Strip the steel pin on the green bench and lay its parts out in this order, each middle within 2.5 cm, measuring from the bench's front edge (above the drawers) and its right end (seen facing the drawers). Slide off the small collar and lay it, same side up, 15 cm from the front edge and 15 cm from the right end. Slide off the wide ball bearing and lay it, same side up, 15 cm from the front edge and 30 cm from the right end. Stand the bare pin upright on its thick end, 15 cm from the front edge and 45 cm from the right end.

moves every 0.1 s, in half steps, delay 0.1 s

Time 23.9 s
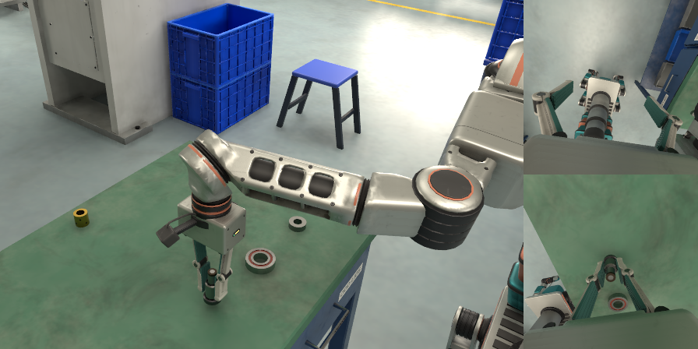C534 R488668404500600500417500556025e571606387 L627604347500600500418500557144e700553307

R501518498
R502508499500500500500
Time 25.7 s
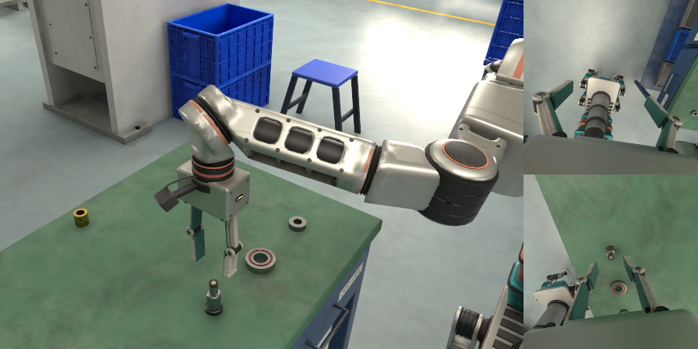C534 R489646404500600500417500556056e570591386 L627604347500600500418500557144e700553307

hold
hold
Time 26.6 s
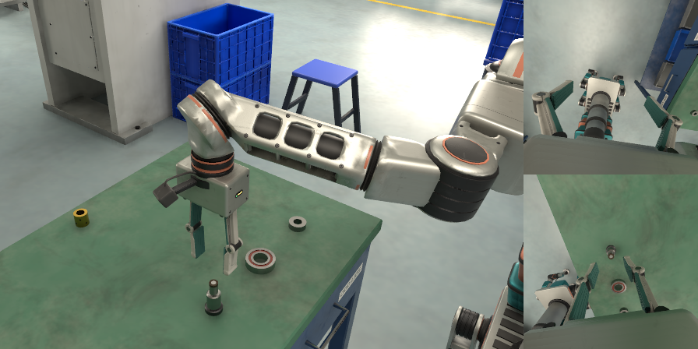C534 R489645404500600500417500556056e570591386 L627604347500600500418500557144e700553307

done
